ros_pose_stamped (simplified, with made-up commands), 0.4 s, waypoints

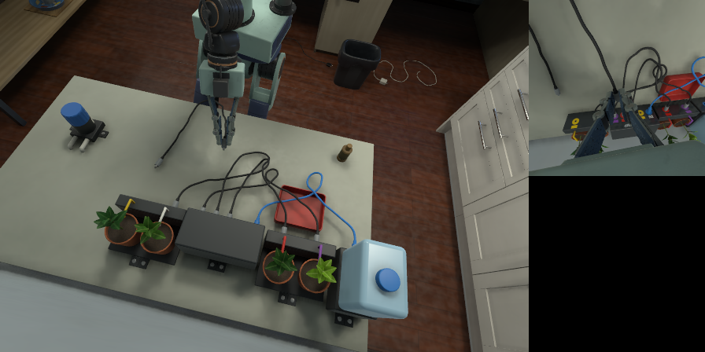R 435 166 126, 37 15 -92, -35 94 1, 12. Base. Camera 790 371 703, -45 -10 -89, -37 93 8
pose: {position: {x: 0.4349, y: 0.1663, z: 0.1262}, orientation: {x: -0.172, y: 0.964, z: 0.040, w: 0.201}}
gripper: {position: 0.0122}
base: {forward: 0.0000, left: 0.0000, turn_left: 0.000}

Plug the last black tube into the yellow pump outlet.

pose: {position: {x: 0.5083, y: 0.2710, z: 0.0974}, orientation: {x: -0.091, y: 0.975, z: 0.018, w: 0.202}}
gripper: {position: 0.0005}
base: {forward: 0.0002, left: 0.0000, turn_left: 0.000}
